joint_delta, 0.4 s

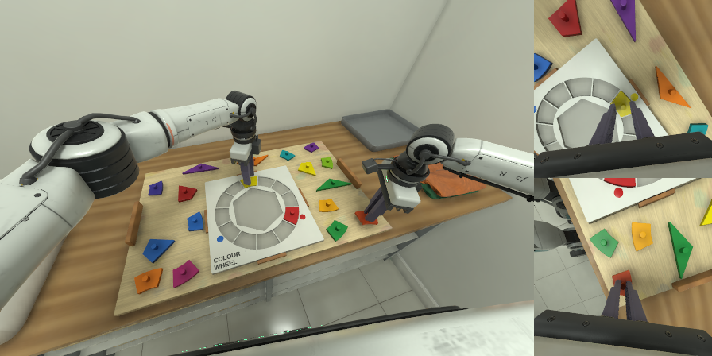R joints 60 75 -69 118 -100 86 -28, 377 -354 55, 1 0 -100, 93 -36 0, 12. L joints 88 -5 -102 41 -83 80 -64, 576 -7 55, 0 0 -100, 94 -35 0, 32. Torso joints 354. Base. Camera 148 -11 521, 66 -9 -74, -14 -99 0

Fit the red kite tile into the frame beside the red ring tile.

R549385526480511594763488 L537600502628504508643500 B500500500
